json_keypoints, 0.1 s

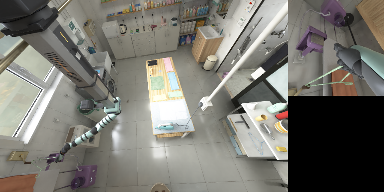R 771 477 1138, 98 18 11, -1 56 -83, 0, tips 55 99 78, 23 54 74, 5 53 78, -12 52 75, -29 49 70. Base. Camera -490 548 2382, 9 -53 -84, -99 6 -14
{"arm": {"points": [653.4, 455.9, 1124.7, 770.7, 471.7, 1146.7, 770.6, 482.9, 1130.1], "thumb": [55.4, 99.4, 78.0], "index": [22.5, 54.4, 74.3], "middle": [5.0, 52.6, 77.7], "ring": [-12.2, 52.1, 74.8], "little": [-29.2, 49.0, 69.7]}, "base": [0.0, 0.0, 0.000]}

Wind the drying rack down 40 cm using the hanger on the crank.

{"arm": {"points": [666.4, 460.0, 1133.3, 783.5, 471.6, 1158.9, 784.1, 483.6, 1143.0], "index": [22.5, 54.0, 74.4], "middle": [5.0, 52.3, 78.4], "ring": [-12.1, 51.6, 75.2], "little": [-29.2, 49.0, 69.6]}}
